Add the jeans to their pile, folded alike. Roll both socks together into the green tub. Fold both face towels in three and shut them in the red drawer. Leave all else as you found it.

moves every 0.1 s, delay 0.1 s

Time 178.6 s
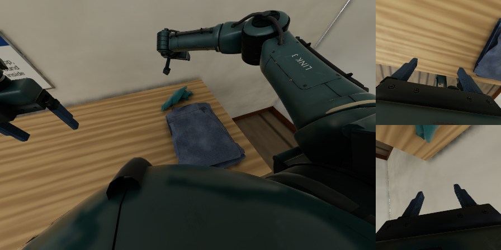C552 R491576419518558580402500522075e543528335 L413568300500600500594500534100e372517237 E480552

hold
R500501499 L500501500
R500506500e499505500 L500506500e500506500
R500512500e499512500 L500513500e500513500
R500518500e499519500 L500519500e500519500
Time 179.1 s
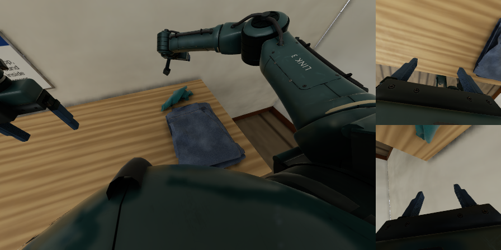C552 R491577419518558580402500522075e543528335 L413569300500600500594500534100e372518237 E480552

R500523500e500523500 L500523500e500522500
R500528500e499526500 L500527500e499525500
R500527500e499525500 L500527500e499524500
R500523500e499522500 L500523500e500522500
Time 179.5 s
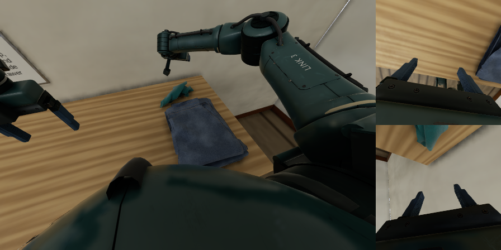C552 R491577419518558580402500522075e543529335 L413570300500600500594500534100e372518237 E480552

R500522500e499522500 L500522500e500522500
R500522500e499523500 L500522500e500522500
R500523500e500523500 L500523501e500523500
R500522500e500522500 L500522500e500523500
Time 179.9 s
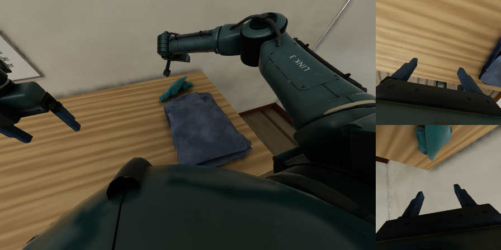C552 R491578419518558580402500522075e543529335 L413570300500600500594500534100e372518237 E480552

R500522500e500523500 L500522500e500523500
R500522500e500523500 L500522500e500523500
R500523500e500523500 L500522500e500523500
R500522500e500523500 L500522500e500523500
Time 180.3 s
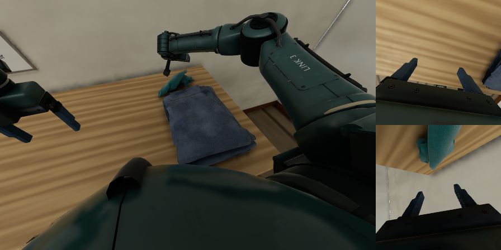C552 R491578419518558580402500522075e543530335 L413570300500600500594500534100e372519237 E480552

R500520500e500522500 L500520500e500522500
R500515500e500518500 L500515500e501519500
R500508500e500510500 L500509500
hold
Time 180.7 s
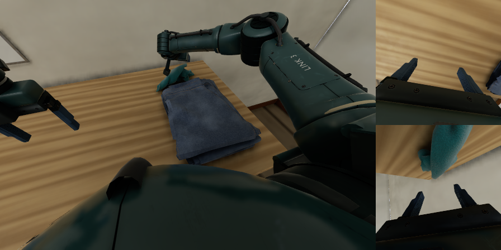C552 R491576419518558580402500522075e543528335 L413568300500600500594500534100e372517237 E480552

hold
hold
hold
hold
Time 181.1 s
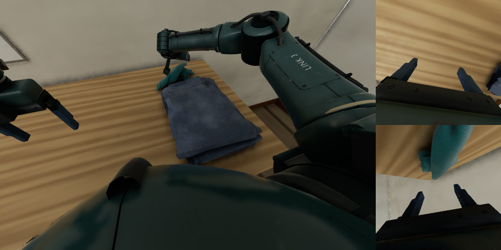C552 R491576419518558580402500522075e543528335 L413569300500600500594500534100e372517237 E480552

R502512508500500500495
R503524516500500500490
R504529520
R504526519
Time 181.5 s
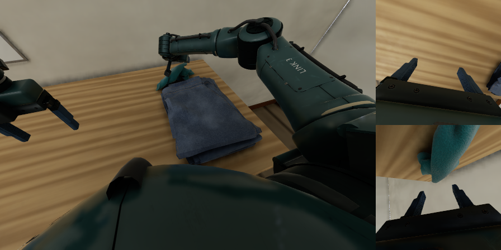C552 R492581423518558580402500522065e541532335 L413569300500600500594500534100e372518237 E480552

R504521516
R503517515501500499497
R503514514
R503513513500500500500
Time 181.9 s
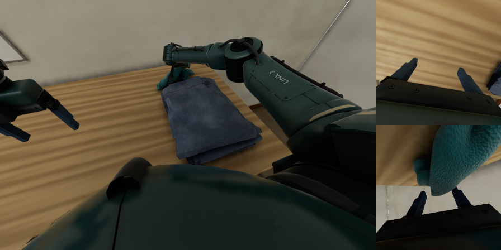C552 R493591430518557580403500522062e535541334 L413569300500600500594500534100e372518237 E480552

R502507508
hold
hold
R501500500500500500460
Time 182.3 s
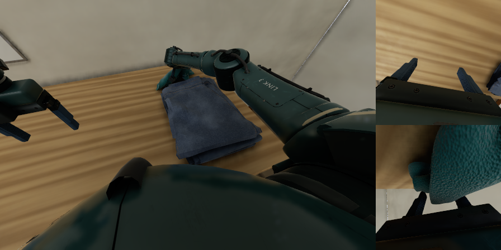C552 R494594434518557580403500522062e530545333 L413569300500600500594500534100e372518237 E480552

R501500500500500500460
R500500500500500500460
R500500500500500500490
R499501500500500500490
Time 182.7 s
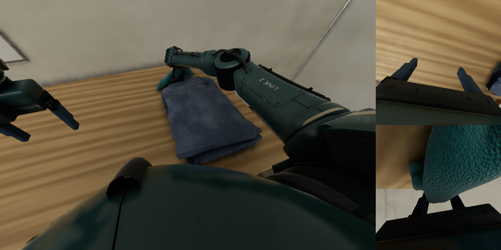C552 R494594434518557580403500522039e530545333 L413569300500600500594500534100e372518237 E480552

R500501500500500500490
R500500500500500500490
R501499500500501500490
R500500500500501500490
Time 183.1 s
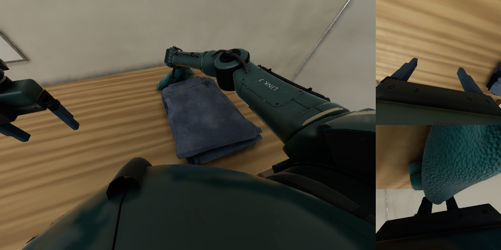C552 R494594434518557580403500522028e530545333 L413569300500600500594500534100e372518237 E480552

R499501500500500500490
R500500500500499500491
R500500500500500500493
R501500500500500500495
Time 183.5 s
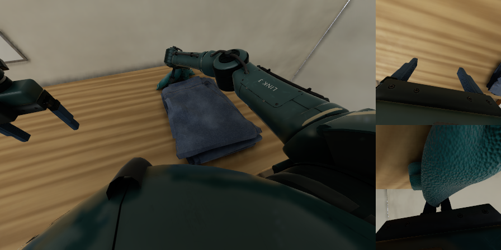C552 R494594434518557580403500522010e530545333 L413569300500600500594500534100e372518237 E480552

hold
hold
hold
hold
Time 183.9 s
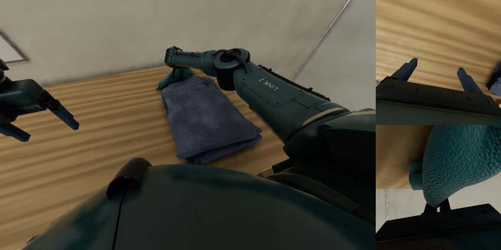C552 R494594434518557580403500522007e530545333 L413569300500600500594500534100e372518237 E480552

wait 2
R496485496
R493471492
R491463491
R492464491
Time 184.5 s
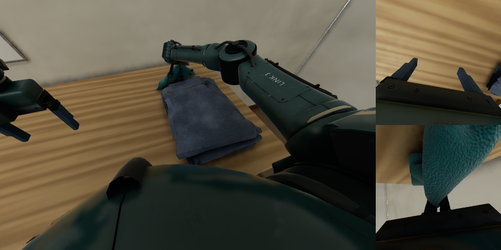C552 R492586431518557580403500522007e532541334 L413569300500600500594500534100e372518237 E480552

R491464491e502476500
R492465490
R490465489498497500500
R490465489495494501500
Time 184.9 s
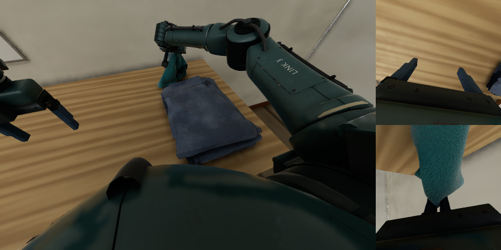C552 R489571427518557580402500522007e534531334 L413569300500600500594500534100e372517237 E480552

R489465489494493501500
R489466488494493501500
R488465488494492500500
R489465488494492500500
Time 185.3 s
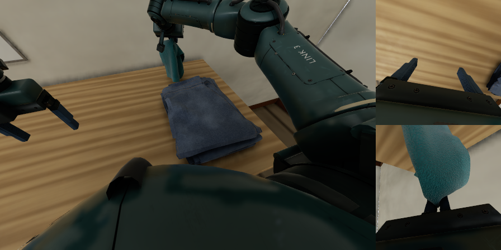C552 R483554422508565575400501510007e538521333 L413569300500600500594500534100e372517237 E480552

R489465488494492501500
R490468489495493501500
R493479493497496501500
hold
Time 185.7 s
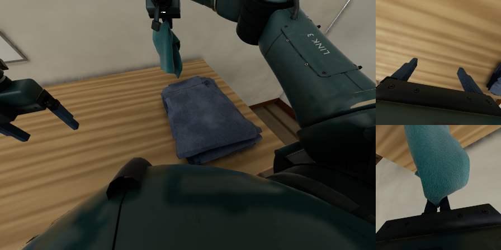C552 R479542418501570571400500501007e537516331 L413569300500600500594500534100e372517237 E480552

R499500500499499500500
R500501501e499497499
hold
hold
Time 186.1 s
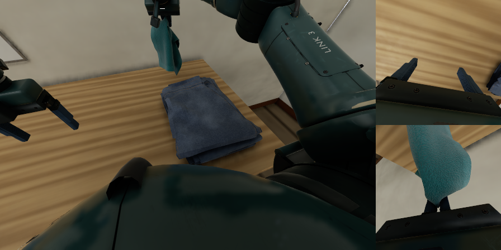C552 R479541417500571571400500500007e536514331 L413569300500600500594500534100e372517237 E480552

hold
hold
hold
hold
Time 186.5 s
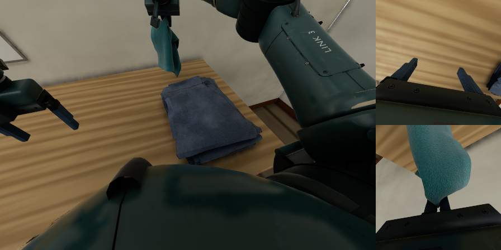C552 R479541417500571571400500500007e536514331 L413569300500600500594500534100e372517237 E480552

hold
hold
hold
hold
